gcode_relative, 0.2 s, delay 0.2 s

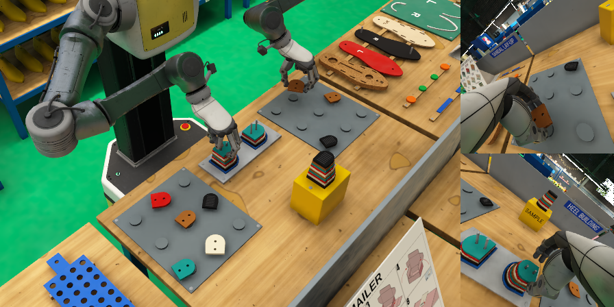R 541 -198 889, 0 0 -100, 100 -1 0, 51, tips 13 18 134, 26 85 136, 7 84 136, -11 46 62. L 524 152 873, 0 1 -100, -87 -50 0, 44, tips 13 -19 134, 26 -78 135, 6 -79 136, -11 -46 60. Base. Camera 1171 -839 1837, -46 49 -74, 73 68 0

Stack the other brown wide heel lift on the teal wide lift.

T1 G91 G1 X25.2 Y-30.6 Z-1.4 A0.0 B0.0 C5.8 S62.9
T1 M100 (ring) -0.1 0.2 1.3
T2 G91 G1 X3.4 Y-41.0 Z9.0 A-0.1 B0.4 C-7.4 S29.0
